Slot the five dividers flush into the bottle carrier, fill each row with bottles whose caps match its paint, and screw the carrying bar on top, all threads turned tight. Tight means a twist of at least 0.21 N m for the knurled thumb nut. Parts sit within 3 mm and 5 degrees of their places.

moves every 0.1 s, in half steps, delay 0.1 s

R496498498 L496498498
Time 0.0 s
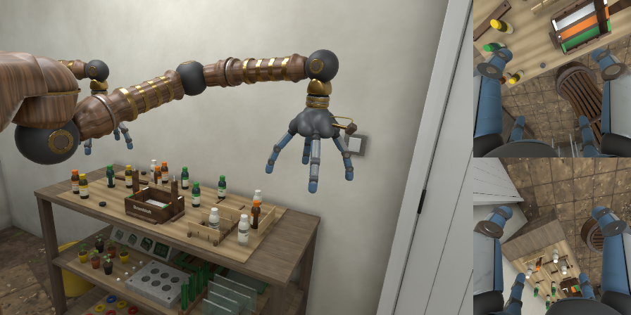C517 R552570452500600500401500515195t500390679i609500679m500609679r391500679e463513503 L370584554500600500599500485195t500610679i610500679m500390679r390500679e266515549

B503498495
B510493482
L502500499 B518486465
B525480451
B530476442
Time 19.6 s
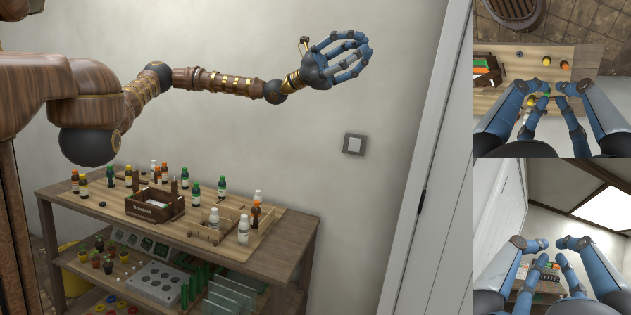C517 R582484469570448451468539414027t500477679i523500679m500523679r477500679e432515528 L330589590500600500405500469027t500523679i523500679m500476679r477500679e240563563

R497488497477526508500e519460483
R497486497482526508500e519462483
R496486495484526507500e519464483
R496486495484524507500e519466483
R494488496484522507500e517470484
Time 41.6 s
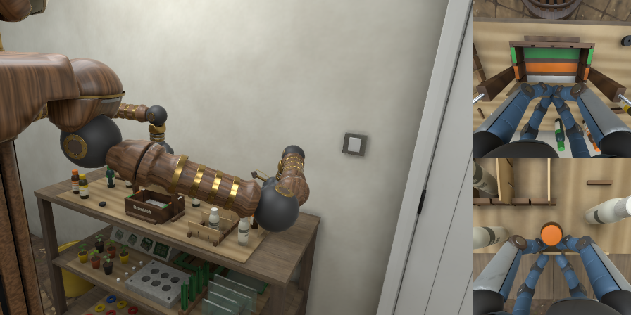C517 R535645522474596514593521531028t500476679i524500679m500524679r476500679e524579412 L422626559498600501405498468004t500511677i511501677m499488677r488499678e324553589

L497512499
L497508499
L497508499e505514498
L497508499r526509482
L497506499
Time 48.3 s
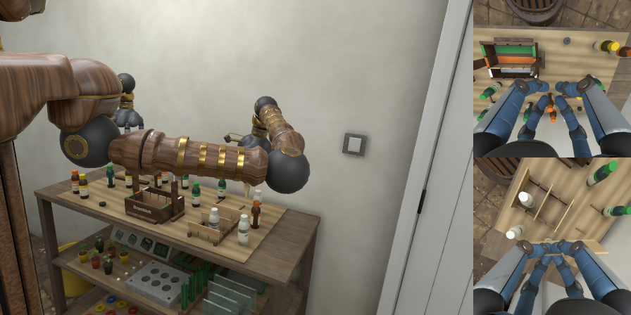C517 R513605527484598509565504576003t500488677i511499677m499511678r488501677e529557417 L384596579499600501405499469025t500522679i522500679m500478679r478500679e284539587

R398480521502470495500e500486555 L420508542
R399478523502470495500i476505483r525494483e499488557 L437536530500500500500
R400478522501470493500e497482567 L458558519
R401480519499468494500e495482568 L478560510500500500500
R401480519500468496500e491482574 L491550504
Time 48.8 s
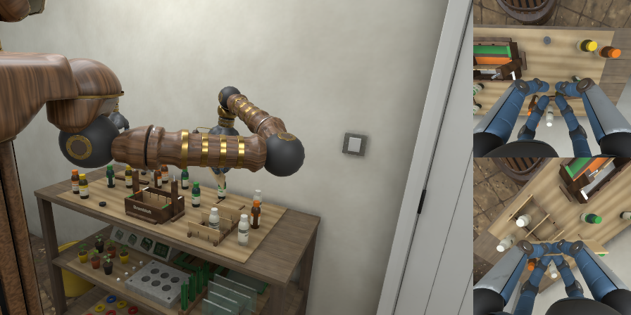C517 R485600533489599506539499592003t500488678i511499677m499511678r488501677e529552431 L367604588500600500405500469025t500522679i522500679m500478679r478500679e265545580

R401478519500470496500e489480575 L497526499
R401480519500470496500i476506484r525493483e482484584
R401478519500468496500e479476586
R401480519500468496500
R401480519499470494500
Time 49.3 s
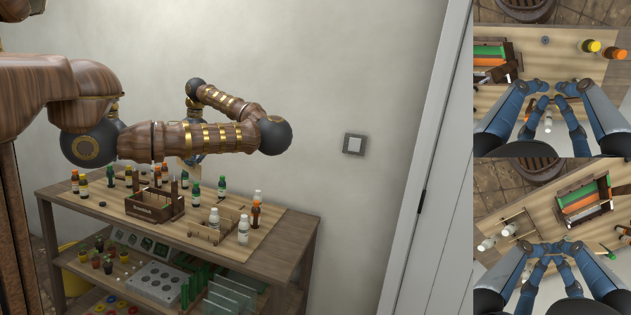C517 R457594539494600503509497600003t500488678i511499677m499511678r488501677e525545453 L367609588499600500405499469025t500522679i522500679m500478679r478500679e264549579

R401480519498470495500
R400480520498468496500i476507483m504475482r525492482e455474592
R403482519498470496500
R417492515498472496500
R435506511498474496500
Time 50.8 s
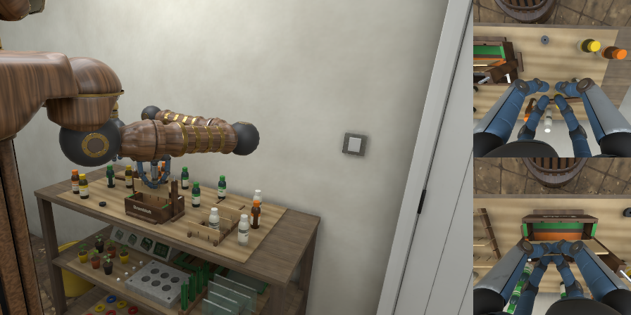C517 R421625547500600499471501596003t500488678i511499677m499511678r488501677e506557487 L366609588500600500405500469025t500522679i522500679m500478679r478500679e263549579

hold
hold
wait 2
R503498497 L503498497
L505498496
R503498497
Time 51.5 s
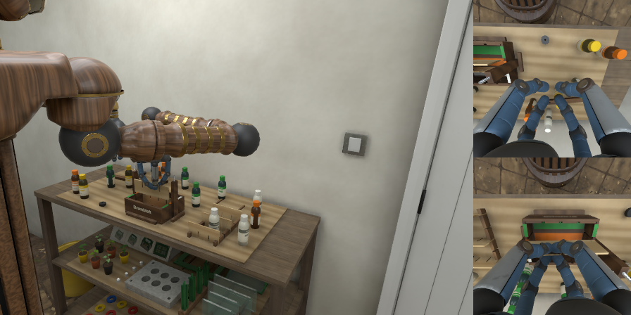C517 R422625547500600500471500596003t500488678i511499677m499511678r488501677e507557487 L367609588500600500405500469025t500522679i522500679m500478679r478500679e264549579

Rt499518488i477510484m506475483r525489482
hold
hold
R499506498501502502500t499518488r525488482e500502500
R497514497500504504500t499518488e504512494
R497514497t499518488e504514494
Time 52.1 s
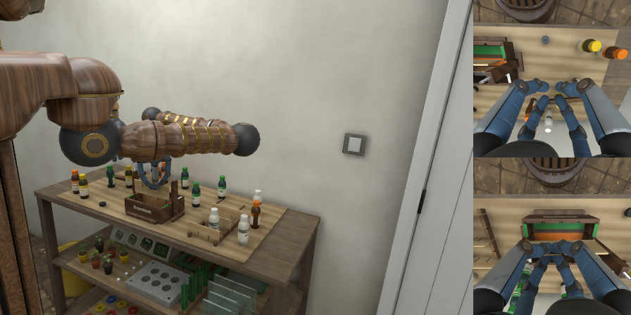C517 R422626547500600500471500596003t500488678i511499677m499511678r488500677e507557487 L367609588500600500405500469025t500522679i522500679m500478679r478500679e264549580

R499512498t499518488i477511484
R501512497t499518488
R500510496t499518488
R500510496t499518488
R501508497t499518488m507475483r525487482
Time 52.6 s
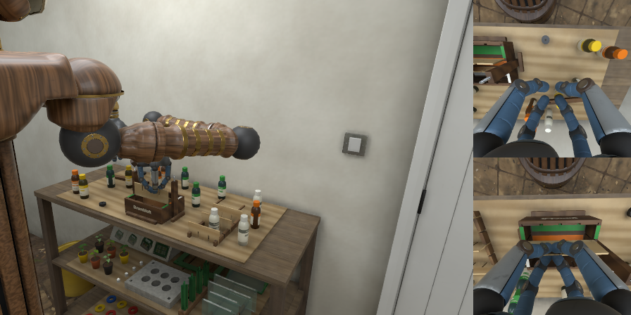C517 R421629547498600499472500596003t500488678i511499677m499511678r488500677e507560486 L367609588500600500405500469025t500522679i522500679m500478679r478500679e264549580

R501504497t498518488
Rt498518488
Rt498518488
Rt498518488
R501502497t498518488
R501516497t498518488i477512484
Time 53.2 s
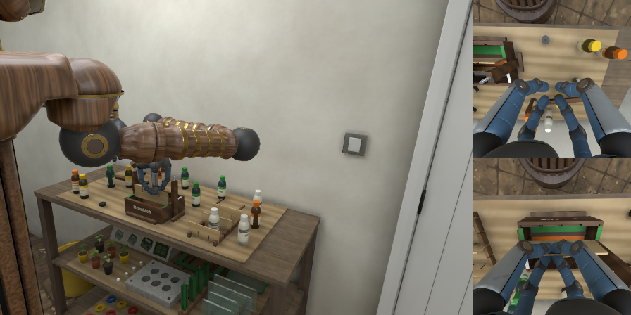C517 R421631546498600499472500596003t500488678i511499677m499511678r488500677e507561486 L367609588500600500405500469025t500522679i522500679m500478679r478500679e264549580

R501532497t498518488m507476483
R499538498t498518488r525486482
R498536496503500501500t498518488
R501532497t498518488e498516496
R501530497t498519488e497512499 L500498496
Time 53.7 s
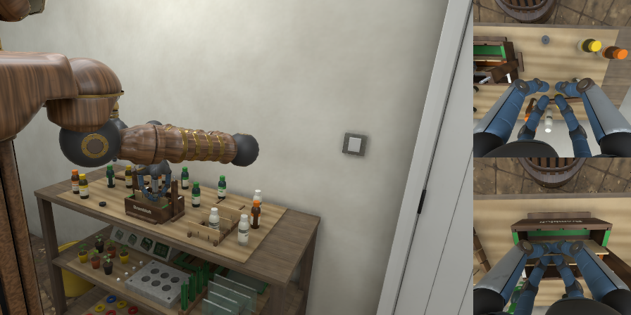C517 R421638547498600499472500596003t500488678i511499677m499511677r488500677e506566485 L367609588500600500405500469025t500522679i522500679m500478679r478500679e264549580

R501518497t498518488
Rt498519488
Rt498519488
Rt498519488m508476484
R501498497t498519488i477513484
Rt498519488
Rt498519487m508476483
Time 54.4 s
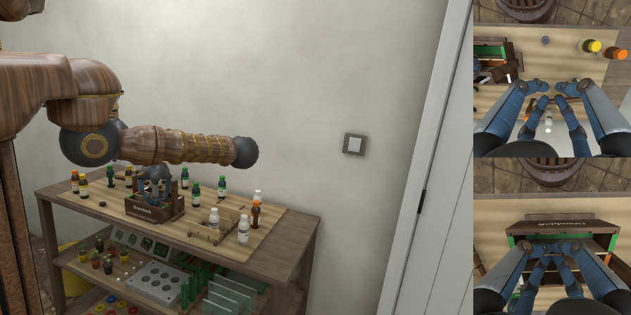C517 R421643547498600500472499596003t500488678i511499677m499511678r488500677e506567484 L367609588500600500405500469025t500522679i522500679m500478679r478500679e264549579

Rt498519487
Rt498516489i480510486m506479486r522488485
Rt499507496i491504495m503491495r509496495
Rt500499500i501500500m500501500r499500500
R501500497t500499500
Rt500499500i502501500m500501500r499499500
Rt500498499i502501499m501501499r499499499
Rt500496499i504501499m501505499r496499499
Rt500493500i508501500m501508500r492499500
Rt500493501i509502501m501508501r492499501
Rt500496501i505501501m501505501r496500501
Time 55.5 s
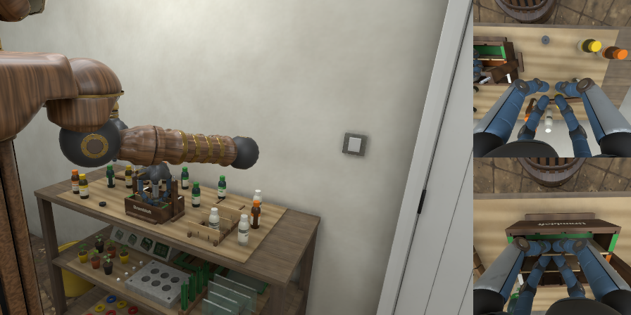C517 R421643547498600500472499596016t500482677i517499677m499517677r482500677e506567484 L367609588500600500405500469025t500522679i522500679m500478679r478500679e264549580

R501496497t500499501i502500501r499500501
R501484497i500500501
R501466497
R503446497
R505428498e504460505
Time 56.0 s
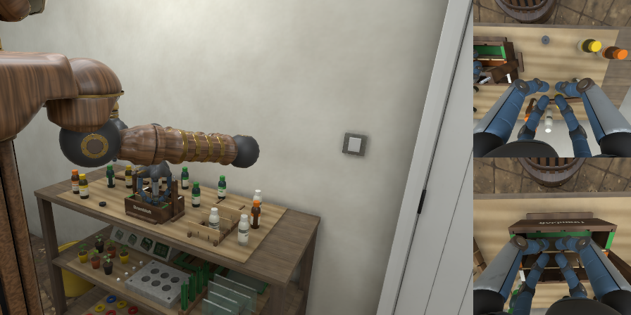C517 R421641547498600500472499596025t500478679i523500679m500522678r478500679e507566485 L367609588500600500405500469025t500522679i522500679m500478679r478500679e264549579

R514416496e507450501
R522410495e512450493
R533410496497498499500e516452486
R546414495e519452479
R559422496e523458468
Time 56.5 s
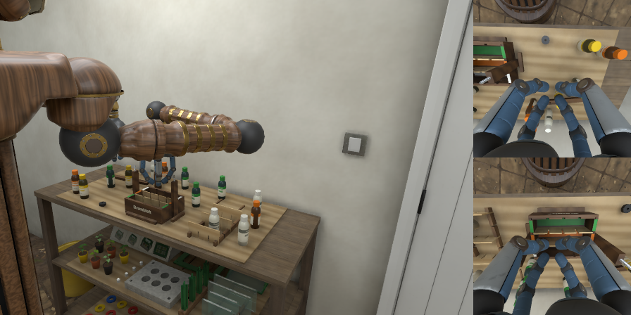C517 R426617546498600500472499596025t500478679i522500679m500522678r478500679e510552483 L367609588500600500405500469025t500522679i522500679m500478679r478500679e264549579

R570432495500498500500e527464457
R580444493
R588454492
R593466492499498498500
R595474493e524488446
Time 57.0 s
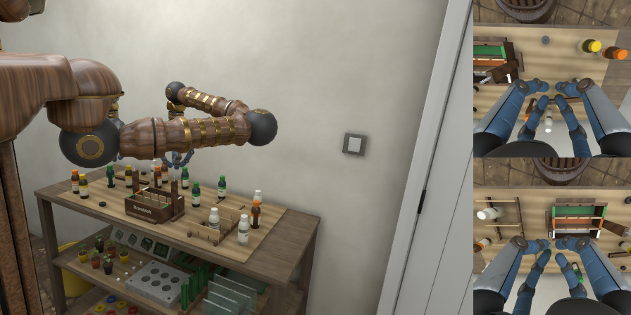C517 R446599545498600500470499596025t500478679i522500679m500522678r478500679e518543469 L367609588500600500405500469025t500522679i522500679m500478679r478500679e264549579

R595482493e519488450
R595488493e518496453
R595498493e518506451
R595514493501498497500e514514457
R585540493e511526465
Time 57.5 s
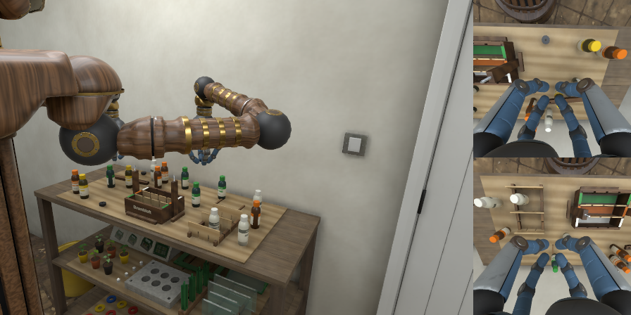C517 R474595544498600500469500595025t500478679i522500679m500522678r478500679e524542454 L367609588500600500405500469025t500522679i522500679m500478679r478500679e264548579

R570556495e508532473 Le505500502
R549572496501498497500e503542481
R529578496e500540491
R512570497
R501552497
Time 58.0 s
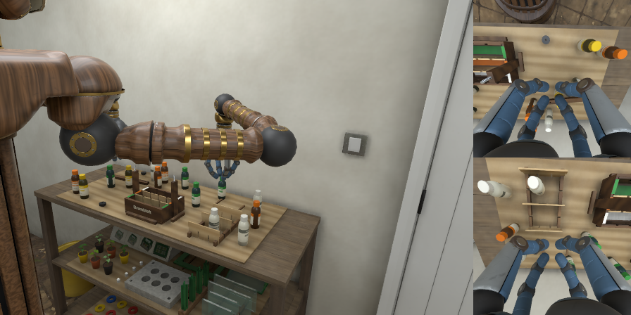C517 R491612543499600500467500595025t500478679i522500679m500522678r478500679e526551445 L367609588500600500405500469025t500522679i522500679m500478679r478500679e264549579

R499524498
R498508496
hold
hold
hold
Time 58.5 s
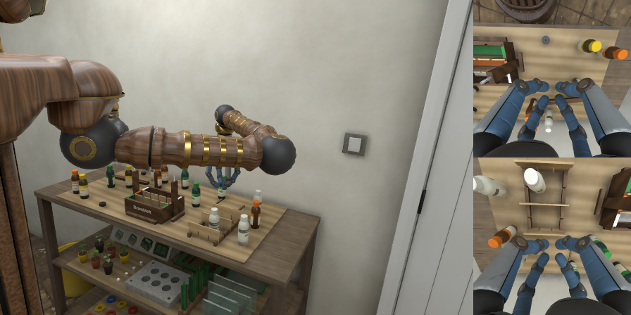C517 R492619543500600500467500595025t500478679i522500679m500522678r478500679e526556444 L367609588500600500405500469025t500522679i522500679m500478679r478500679e264549580

hold
R497500499
hold
R497498499
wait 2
R500526500t500499500i501500500r499500500
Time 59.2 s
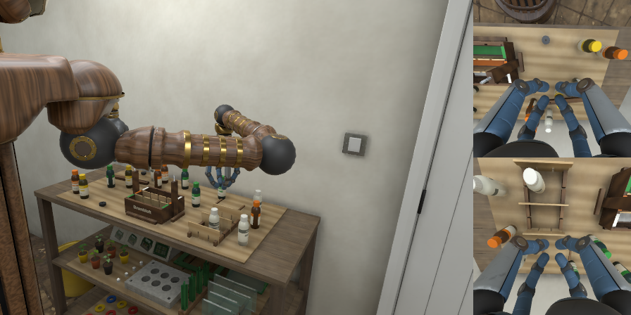C517 R491619543500600500467500595025t500478679i522500679m500522678r478500679e526556444 L367609588500600500405500469025t500522679i522500679m500478679r478500679e264549580

R502552499500502500500
R502564499500504500500e493532505
R504564500500504500500e493528505
R502556499500504500500
R499546498
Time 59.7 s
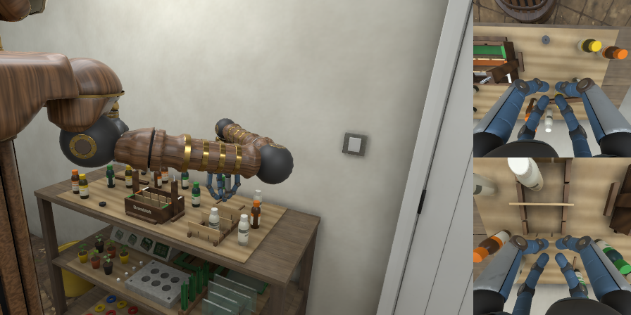C517 R492632543500600499470500595026t500477679i523500679m500522678r477500679e525562444 L367609588499600500405500469025t500522679i522500679m500478679r478500679e264549580

R501534497
R499528498
R499522498
R499516498
R499508498
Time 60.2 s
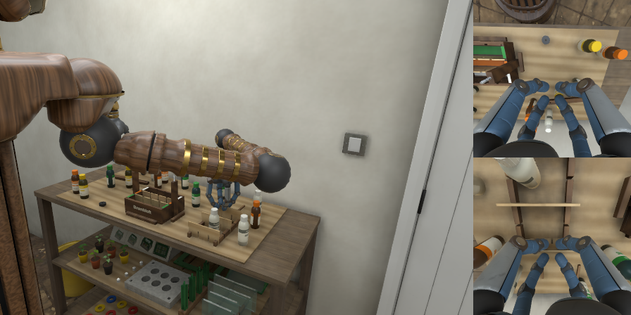C517 R492643543499600500471500596026t500477679i523500679m500522678r477500679e524569444 L367609588500600500405500469025t500522679i522500679m500478679r478500679e264549579

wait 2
Rt500503500i497500500m500498500r502500500
Rt500505500i495500500m500496500r505500500
Rt500505500
Rt500505500i495500500m500496500r505500500
Rt500505500i495500500m500496500r505500500
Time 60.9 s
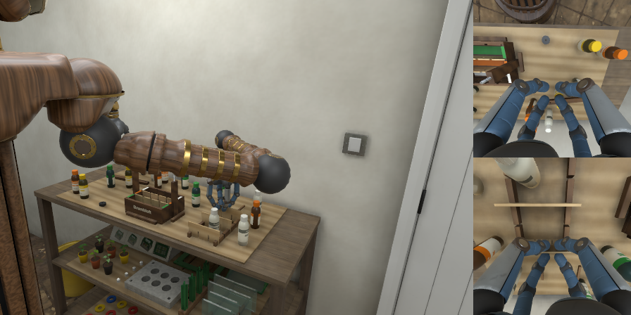C517 R492644544500600500471500596019t500481679i519500679m500519679r481500679e524569444 L367609588499600500405500469025t500522679i522500679m500478679r478500679e264549579

Rt500505500i495500500m500496500r505500500
Rt500505500i494500500m500495500r506500500
Rt500500499i494500499m500498500r501500499
R499500498t500505497i494500497m500495497r507499496
Rt500512493i485501490m501484490r517499489
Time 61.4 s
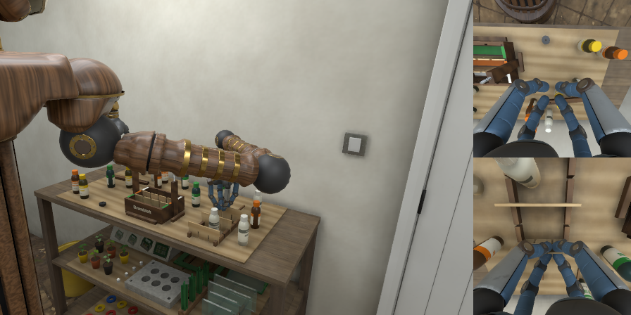C517 R492644543500600500471500596010t500486680i513500680m500516680r485501680e524569444 L367609588500600500405500469025t500522679i522500679m500478679r478500679e264549579

Rt500519489i476501483m501475484r527499483
Rt500519488i474501481m502474482r528498481
R499496498
R499482498r527497482
R499468498
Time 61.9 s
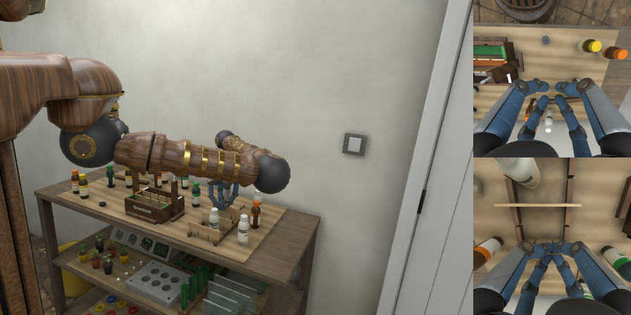C517 R492644543499600500471500596004t500489678i510499677m498512677r488502678e524569444 L367609588499600500405500469025t500522679i522500679m500478679r478500679e264549579

R499462498502498499500e503476507
R497456499502494499500
R495440498500486500500i476502483r526496482
R491424500500476500500
R483410501500470500500e503446521
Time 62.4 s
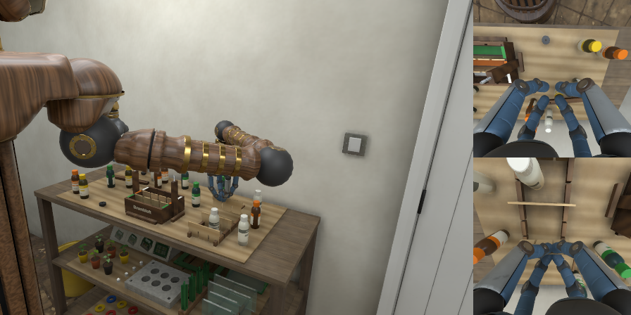C517 R492632543500600500465500594004t500489678i510499677m498512677r488502678e525563444 L367609588499600500405500469025t500522679i522500679m500478679r478500679e264549580

R470406502498466501500m504476484r526495482
R460410502498464501500
R449420503500464500500
R439430505500464500500e491456539
R428438505500464500500e488462547
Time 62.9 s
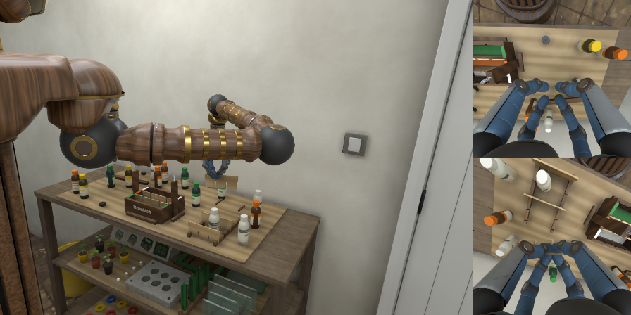C517 R483608544500600500437500578004t500489678i511499677m499512677r488502678e525549449 L367609588499600500405500469025t500522679i522500679m500478679r478500679e264549580

R417446506498464501500e481470556
R409456507498464501500t499518488i476503483m504476483r526494482
R401464509500466500500
R399472509500468500500
R398486508499466503500e466494572
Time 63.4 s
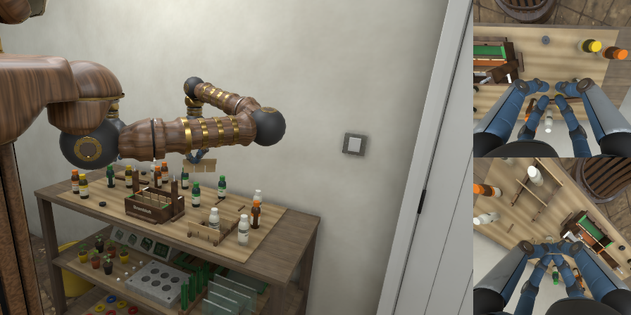C517 R462595546501600500416500554004t500489678i511499677m499512677r488502678e520540464 L367609588499600500405500469025t500522679i522500679m500478679r478500679e264549580

R398494508501464502500t499518489m505476484r527493482e462492572
R407506506501464502500e463500564
R415518507501466502500
R428530505501464502500
R438544503500464500500
